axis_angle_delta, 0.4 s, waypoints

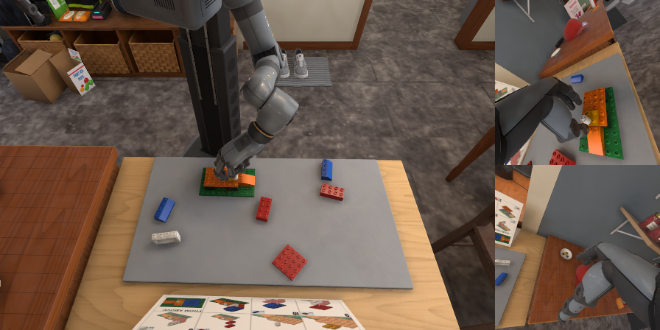R 526 43 476, 0 0 -100, 100 0 0, 96, tips 17 -13 122, 29 106 123, 6 107 125, -18 107 121. L 388 389 91, 7 -4 -100, -80 60 -8, 40, tips 17 -19 123, 26 -76 125, 6 -76 124, -13 -42 62. Base. Camera 768 633 743, -51 -27 -81, -45 89 -2

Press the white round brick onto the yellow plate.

right position: 0.0 0.0 0.0; thumb: 0.0 0.0 0.0
left position: 3.3 -2.3 1.2; rotation: 0.61 0.79 -0.01 4.2; gripper: 7.5; thumb: 0.0 1.8 0.0; index: 0.2 -1.7 0.0; middle: 0.0 -1.7 0.0; ring: 0.0 0.1 0.5
base: 0.0 0.0 0.0
